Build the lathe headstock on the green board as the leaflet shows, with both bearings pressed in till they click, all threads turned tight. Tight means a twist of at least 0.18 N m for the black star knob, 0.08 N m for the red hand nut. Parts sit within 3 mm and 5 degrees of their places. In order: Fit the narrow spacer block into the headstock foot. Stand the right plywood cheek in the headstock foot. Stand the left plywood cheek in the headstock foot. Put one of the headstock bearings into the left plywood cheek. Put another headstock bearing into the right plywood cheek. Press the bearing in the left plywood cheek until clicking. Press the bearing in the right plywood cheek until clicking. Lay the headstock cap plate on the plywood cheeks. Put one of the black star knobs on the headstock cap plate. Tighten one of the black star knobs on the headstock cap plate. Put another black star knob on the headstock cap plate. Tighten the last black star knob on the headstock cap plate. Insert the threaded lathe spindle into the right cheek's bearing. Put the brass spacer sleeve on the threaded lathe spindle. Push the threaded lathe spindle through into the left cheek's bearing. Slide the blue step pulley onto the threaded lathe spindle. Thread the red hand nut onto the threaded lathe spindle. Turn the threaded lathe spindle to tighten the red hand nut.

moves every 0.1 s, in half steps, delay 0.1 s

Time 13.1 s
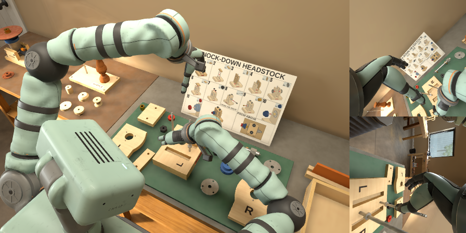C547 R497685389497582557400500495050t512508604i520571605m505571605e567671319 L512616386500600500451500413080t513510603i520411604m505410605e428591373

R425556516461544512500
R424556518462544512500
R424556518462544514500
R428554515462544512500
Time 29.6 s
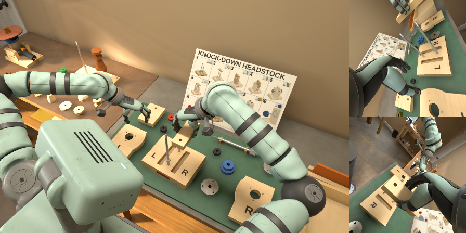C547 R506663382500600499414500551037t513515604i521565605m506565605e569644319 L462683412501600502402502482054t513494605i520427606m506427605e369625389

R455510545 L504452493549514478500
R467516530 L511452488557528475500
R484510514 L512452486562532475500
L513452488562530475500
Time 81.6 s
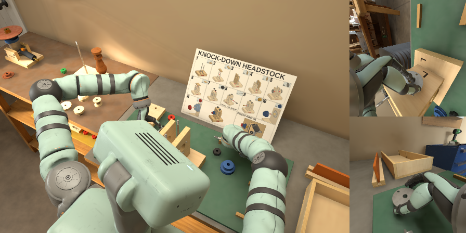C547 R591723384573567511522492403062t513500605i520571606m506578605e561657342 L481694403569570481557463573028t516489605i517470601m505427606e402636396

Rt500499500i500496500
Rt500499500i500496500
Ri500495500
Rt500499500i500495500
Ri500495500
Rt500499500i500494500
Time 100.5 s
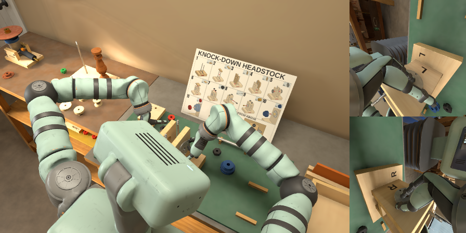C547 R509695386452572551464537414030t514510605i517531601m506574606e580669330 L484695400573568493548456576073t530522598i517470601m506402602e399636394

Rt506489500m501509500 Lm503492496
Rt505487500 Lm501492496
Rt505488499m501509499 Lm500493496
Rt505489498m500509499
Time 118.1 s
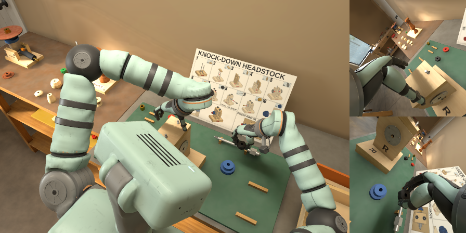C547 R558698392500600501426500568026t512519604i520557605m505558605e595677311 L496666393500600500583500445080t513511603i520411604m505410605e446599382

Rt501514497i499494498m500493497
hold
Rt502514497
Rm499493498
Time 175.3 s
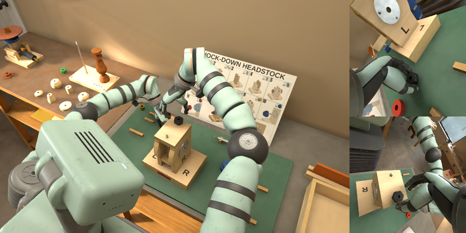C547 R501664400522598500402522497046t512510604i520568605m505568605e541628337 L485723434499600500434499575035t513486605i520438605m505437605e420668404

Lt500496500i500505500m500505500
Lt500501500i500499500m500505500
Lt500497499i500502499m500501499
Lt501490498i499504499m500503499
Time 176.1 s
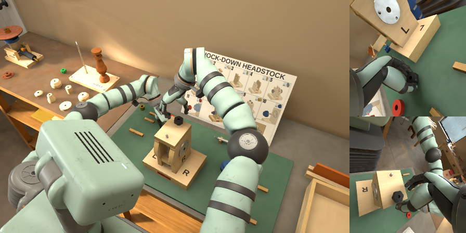C547 R501664400522598500402522497046t512510604i520568605m505568605e541628337 L485723434499600500434499575026t513482604i520442605m506443605e420668404

Lm499505498
hold
hold
R515476492509508500500t500501500i500499500 L500488496
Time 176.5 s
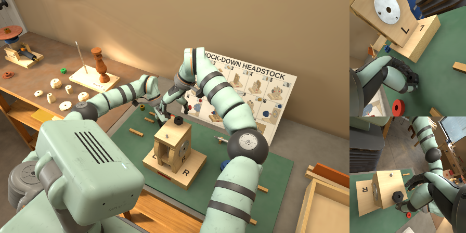C547 R501664400522598500402522497046t512510604i520568605m505568605e541628337 L485723434499600500434499575026t513482604i520442606m505443605e420668404

R532456485517520497500t501507500i500497501m500497500 L500476496
R553442475527532496500t500502500i500498500m500498500 L499456493
R570436468537540494500t500505500i500497500m500498500 L498438490
R578450465543546495500t500499500i500499500 L491422478500498500500
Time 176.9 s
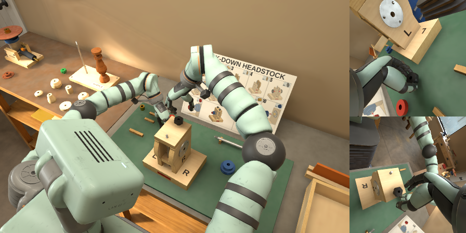C547 R505658399523597506403523509041t513513604i520567605m505567605e551624330 L485720434499600500434500575026t513482605i520442606m505443605e419665404

R581470467543548495500 L481412466500496500500
R581486467543548495500t500499500 L476408459500496500500t500488497
R576498469540542496500 L478408455498496499500t500486497i500508498m500505499
R561512468525516495500 L482408451498494499500t501484496m500506498
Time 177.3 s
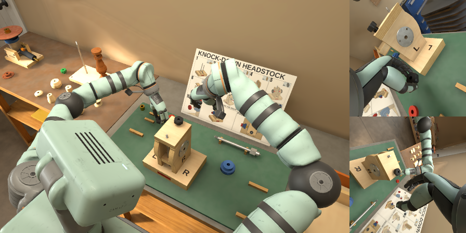C547 R526648392535589530417515553040t513513605i520565605m505566605e569623310 L481700428499600501432499573026t513482605i520442606m505443605e408657406

R546524467508486493500 L486408448498492499500i499509498m500507498
R530532468493458492500 L492410445498492499500
R519536467482436491500 L497412443497492501500i498509497
R514536467478426491500 L508418439497492501500
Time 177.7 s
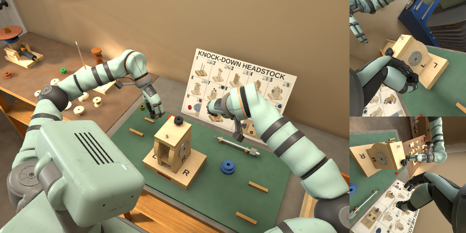C547 R537653386536584541414514549040t513513605i520565605m505566605e577629297 L479680417500600501428499569026t512481604i520443606m505443605e399649405

R513534466476426490500 L517424435498492499500
R513536466476426490500 L529438429498490499500
R512536468475426492500 L538454425498488499500
R512536468475426492500 L544476421500486500500
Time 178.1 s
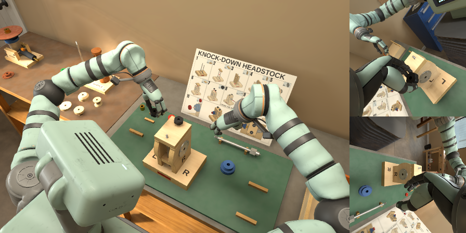C547 R540662379519589542403524492040t513513605i520565605m505566605e578632298 L483664403500600500423500564026t512481604i520443605m505443605e400643404

R513536471476426490500 L543498423500486500500
R513536471477426488500 L527510437498488499500e521520504
R511536470477426488500 L511514456499492497500
R508538471477426488500 L503508477499496497500
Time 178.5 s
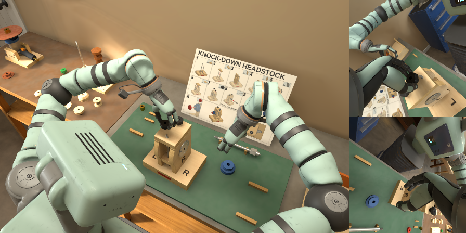C547 R543671372503594533426524437040t513513605i520565605m505566605e575631305 L492663387499600500417499556026t512481604i520443605m505443605e406643405

R508540471477428488500 Lt501487497i499508498m500506498
R509542469477428488500 Lt501489498i500506499m500504499
R511546470477426488500
R508548471479426489500
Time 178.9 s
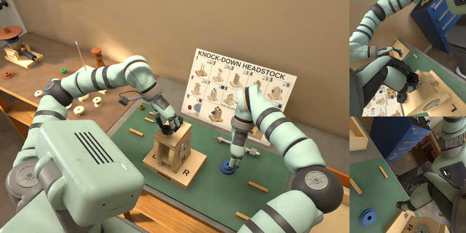C547 R545680366497598518466516407040t513513605i520565605m505566605e569627312 L492664385500600500416500554026t512481604i520443605m505443605e406644405

R500546473483428489500 Lm500505498
R483536480496430491500
R469526487510434494500
R465520494521434497500
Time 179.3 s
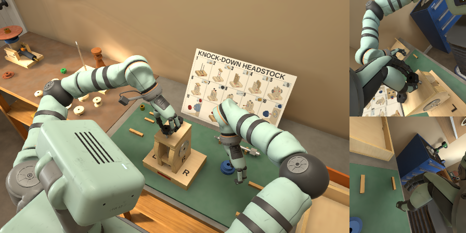C547 R546691360499600503522503402040t513513605i520565605m505566605e564624317 L492664385500600500416500555026t512482604i520442605m505443605e406644405

R467516499525434499500
R471514504524432501500
R474514507526432502500 L499498497
R474514512527432500500
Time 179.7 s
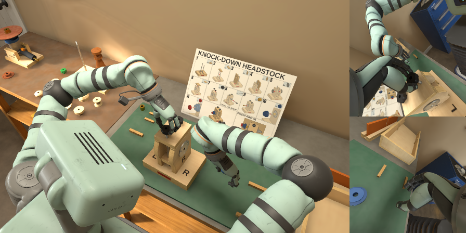C547 R539695360496598518568516428040t513513605i520565605m505566605e565623315 L492664385500600500416500555026t512482604i520443605m505443605e406644405

R471514517527432500500
R466514523526430502500
R463516529526430502500
R461518534527432500500
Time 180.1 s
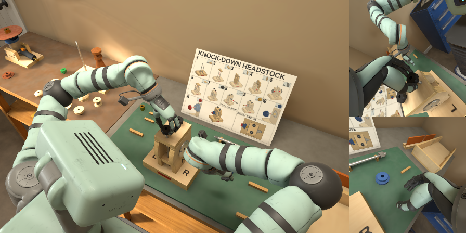C547 R531700365480593532595526484040t513513605i520565605m505566605e568624311 L492664385500600500416500555026t512482604i520443605m505443605e406644405

R457518541529432501500
R450520546527432500500
R449520548524436501500
R455524540520452501500
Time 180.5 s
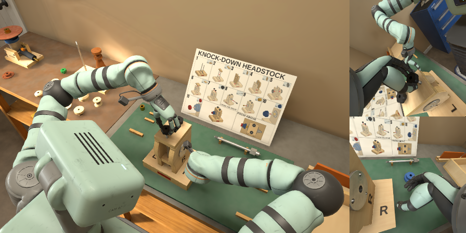C547 R520704374462586534589524540040t513513605i520565605m505566605e571630311 L492664385500600500416500555026t512482604i520443605m505443605e406644405

R465528529513470500500
R476528521506486501500 Lt502489497i498507498
R485528512
R491522504
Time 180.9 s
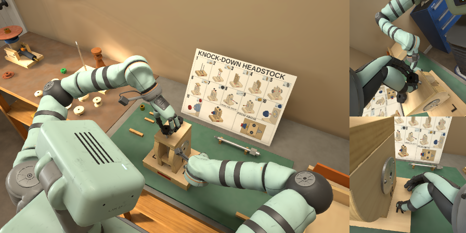C547 R512709381453583531575519563040t513513605i520565605m505566605e570638316 L492664385500600500416500555026t512482604i520443605m505443605e406644405

R496516500
R500510500
R501506498
R499506497m500501501
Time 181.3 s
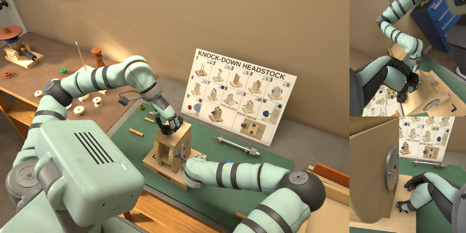C547 R511714382453582531575519564039t513513605i520565605m506565604e570642318 L492664385500600500416500555026t513482604i519443605m505443605e406644405

hold
Rm499502502
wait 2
Rm498503503
hold
Rm498504503 L499498502
hold
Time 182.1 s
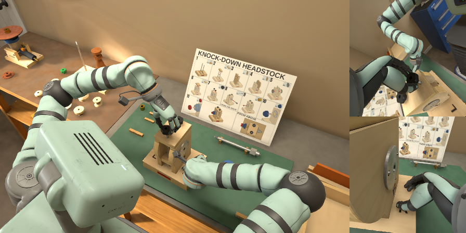C547 R511714382453582532575518564039t513513605i520565605m506564605e570642318 L492664385500600500416500555026t513482604i519443605m505443605e406645405

hold
Rm498505502
hold
L499500497
L501506498500502500500t500489498i500507498m500504499
Rm498506502 L500510500
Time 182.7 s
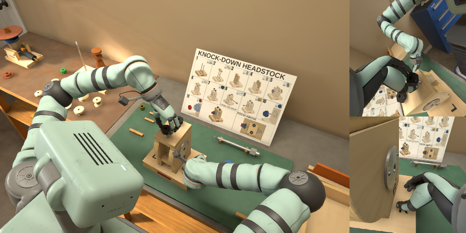C547 R511714382453582532575518564039t513513605i520565605m505564605e570642318 L492665385500600500416500555026t513482604i519443605m505443605e406645405

L500510500
L499510497502500501500
Rm498506502 L499508497
L500504500
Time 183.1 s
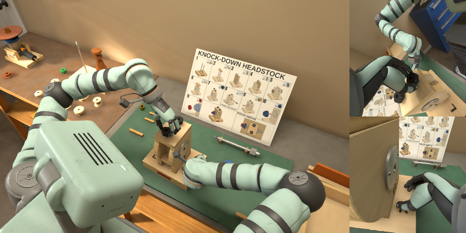C547 R511714382453582532575518564039t513513605i520565605m505564605e570642318 L492667385500600500417500555026t512482604i520443605m505443605e406646405

Rm498507502
hold
hold
L498502499
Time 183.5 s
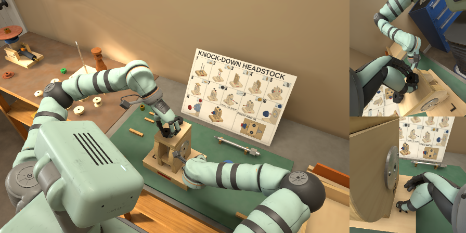C547 R511714382453582532575518564039t513513605i520565605m505565605e570642318 L492668385500600501417500555026t512482604i520443605m505443605e406646405

L500504500
L500504500500508500500
Rm498507502 L498504499500518500500
L498502499500534500500
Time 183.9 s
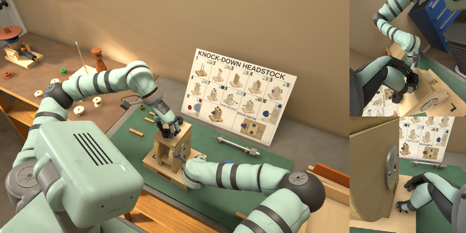C547 R510714382453582532575518564039t513513605i520565605m505565605e570642318 L492669385500600501418500557026t512482604i520443605m505443605e406647405

Rm498508502 L498498499500552500500t502488498m500505498
L499498497500576500500t502487498i499509498m500506498
L498500499500596500500t502485497m500507498
L498500499500604500500i498510497m500507497
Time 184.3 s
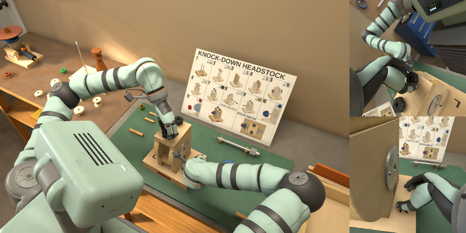C547 R510714382453582532575518564039t513513605i520565605m505565605e570642318 L492670385500600500447500585026t512481604i520442605m505443605e413646405

L498498499502606501500
L498500499502606501500
L498500499500606500500
Rm499509503 L498498499500608500500
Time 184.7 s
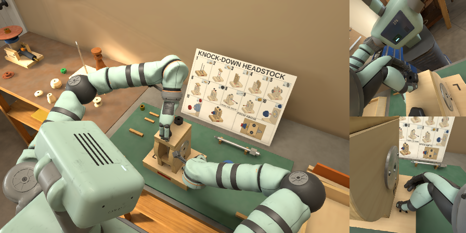C547 R510714382453582532575518564039t513513605i520565605m505565605e569642318 L492670385500600500514500599025t512481604i519442605m505443605e430635401

L500500500500608500500
L500500500500606500500
L499498502501606498500
Rm498508502 L499500502500608500500
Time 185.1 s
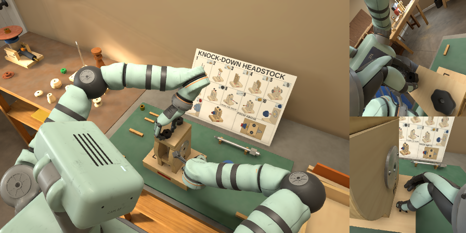C547 R510714382453582532575518564040t513513605i520565605m506565605e570642318 L492670385500600500582500558025t513481604i519442605m505443605e443619388

L499500502500608500500
L499500502498608499500
L499500502498608499500
L501500503500608500500e464478504
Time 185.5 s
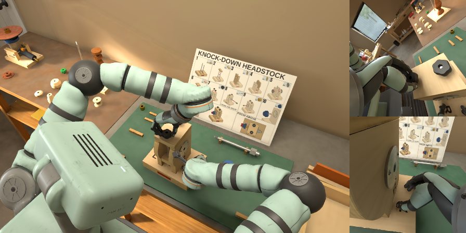C547 R510714382453582532575518564040t513513605i520565605m506566605e570642318 L492670385500600500596500470025t513481604i519442605m505443605e445608380

L502500501500608500500
L502500501498606499500
L502500501498606499500
Rm498508502 L502498501498606499500
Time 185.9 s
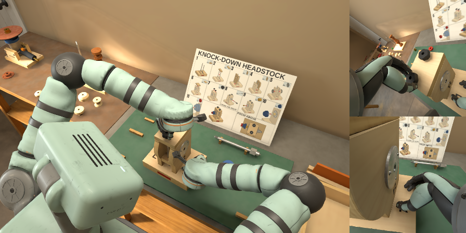C547 R510714382453582532575518564040t513513605i520565605m506566605e570642318 L492670385499600500552500415025t512481604i519442605m505443605e435603382

L501500498498606499500
L501500498500604500500
Rm498508502 L501498498500604500500
L501500498498606499500
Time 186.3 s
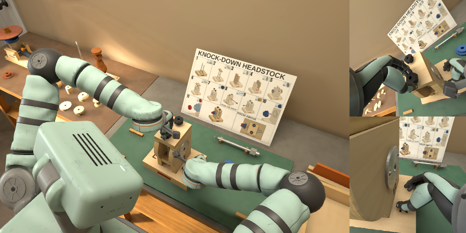C547 R510714382453582532575518564040t513513605i520565605m505565605e570642318 L492670385499600501463500407025t512481604i519442605m505443605e417605389

Rm498509502 L501500498498606499500
L501500498497606501500
L501498498498598499500
L501498498499560497500
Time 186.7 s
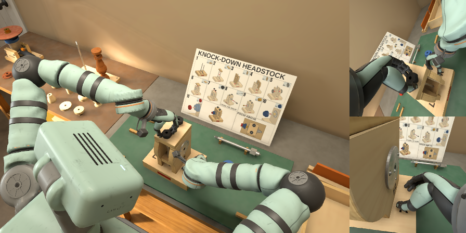C547 R510714382453582532575518564039t513513605i520565605m505565605e570642318 L492670385499600501407499463025t512481604i519442605m505443605e400615396

hold
hold
hold
L499498497499496502500t500488498i500507499m500505499
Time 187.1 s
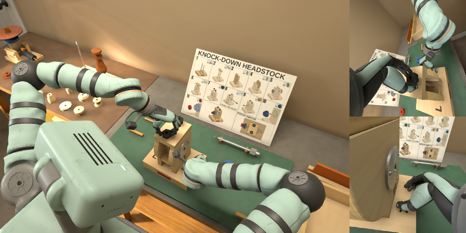C547 R510714382453582532575518564040t513513605i520565605m505565605e570642318 L492670385500600501401500489026t513481604i519442605m505443605e397619397

L499496497499492502500t500496500i500502500m500502500
Rm499509502 L501496498499488502500t500501500i500499500m500499500
L501498498499480502500t501502500
L501498498500464504500i499498499m500498499
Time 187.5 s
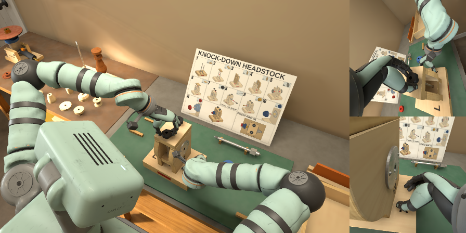C547 R510714382453582532575518564040t513513605i520565605m505565605e570642318 L492670385499600500401499483028t512482605i520441605m505442605e398618397

Rm499509503 L501498498499448506500t501502500i500498500
L500498500496422507500t500505500i500494500m500494500
L500498500494400508500i500494501m500492501
L501498503492392507500m500494501
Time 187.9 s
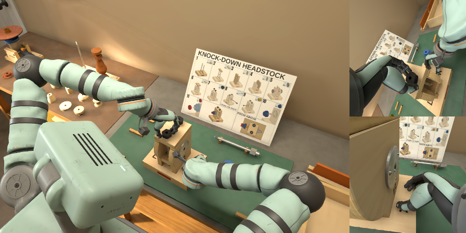C547 R510714382453582532575518564040t513513605i520565605m505566605e570642318 L492670385496600498412495453032t513484605i519439605m505440605e404613394

L501498503492390507500i500498500
Rm498509502 L499498502491390504500
L497498501490388502500
L496498500488388501500i501499500
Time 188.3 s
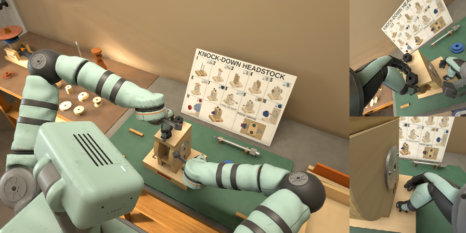C547 R510714382453582532575518564040t513513605i520565605m506565605e570642318 L492670385499599486485486402042t512488605i519434605m505433606e419606389

L496498500489390499500
L496500498493392496500
L496500498496394498500
L496498498498394499500
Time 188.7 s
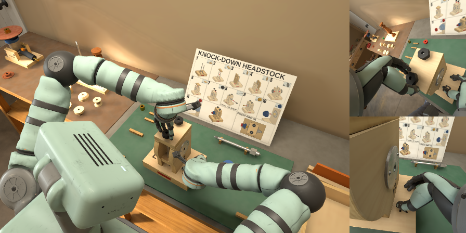C547 R510714382453582532575518564040t513513605i520565605m506565605e570642318 L492670385512598483555479419042t512488605i520433605m505433606e430606387

Rm498510502 L497498496500394500500
L499500497502394501500
L499498497502394501500
L500498496500396500500
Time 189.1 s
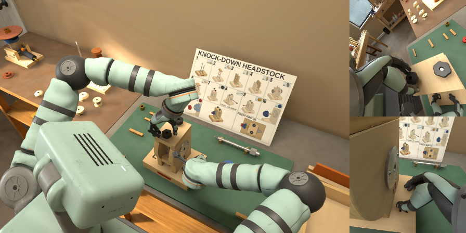C547 R510714382453582532575518564040t513513605i520565605m506565605e570642318 L492670385522597499597478496042t512488605i520433605m505433606e435611388

L500498496500396500500
L501498498500394500500e478550534
L501500498500392500500
L501500498500392500500
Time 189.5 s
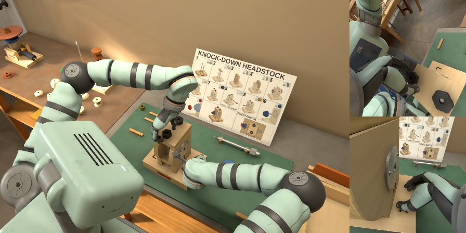C547 R510714382453582532575518564040t513513605i520565605m506565605e570642318 L492670385516597516570478568042t512488605i520433605m505433606e432620394

L503498499500394500500
L503498499500394500500
L503498499500394500500
L502498501500392500500
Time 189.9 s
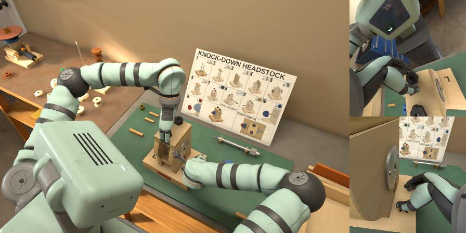C547 R510714382453582532575518564040t513513605i520565605m505565605e570642318 L492670385499597523498477597042t512488605i520433605m505433606e424629400

L502498501500400500500
L500498500498438499500
Rm498510502
hold
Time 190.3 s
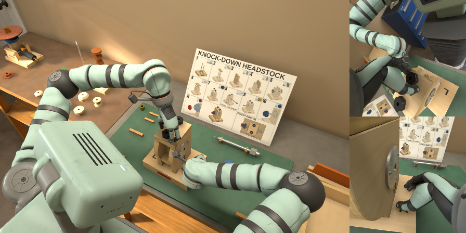C547 R510714382453582532575518564040t513513605i520565605m505566605e570642318 L492670385486597518438477575042t512488605i520433605m505433606e415632403

hold
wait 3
L502500501
Rm498509503
hold
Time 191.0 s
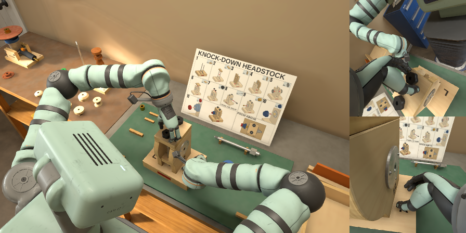C547 R510714382453582532575518564040t513513605i520565605m505566605e570642318 L492670385486597517437478575042t512488605i520433605m505433606e415633403

hold
Lt500495500i500505500m500505500
hold
Lt500495500i500505500m500506500
Rm498510502 Lt500495500i500505500m500506500
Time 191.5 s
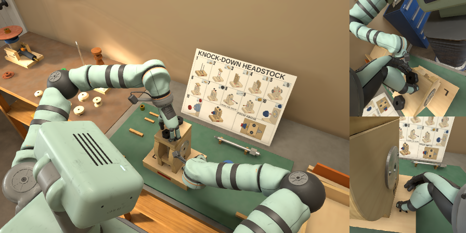C547 R510714382453582532575518564040t513513605i520565605m505565605e570642318 L492670385486597517437478575035t512485605i520437605m505437606e415633403

Lt500495500i500505500m500506500
Lt500498500i500505500m500506500
Lt501496499i499501500m500502499
Lt501490498i499504499m500505498
L498498499t502483496i499506498m500507497
Lt502482496i499508498m500508497
